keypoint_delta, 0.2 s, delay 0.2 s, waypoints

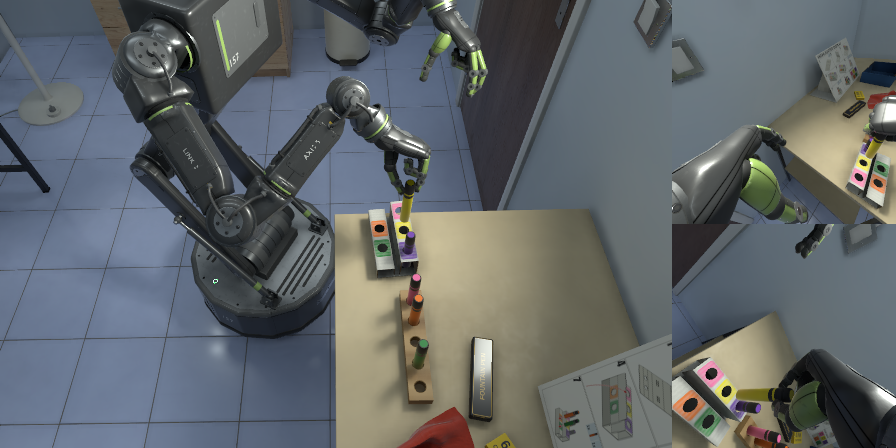R 121 764 631, 9 89 -44, 98 0 19, 6, tips 15 32 123, 16 62 125, 7 45 62, -10 42 56, -22 41 51. L 212 691 850, -21 90 -38, -88 0 47, 88, tips 15 5 124, 24 -98 125, 6 -98 125, -9 -40 66, -21 -39 60. Base. Camera 967, -2 81 58, 100 3 0

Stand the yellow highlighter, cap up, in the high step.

R500528500506500501494500499t501511497i502490497m500499501r500499501l501499501 L500500500496500502504500497t500500500i500501500m500500500r500500500l500500500 B500500500
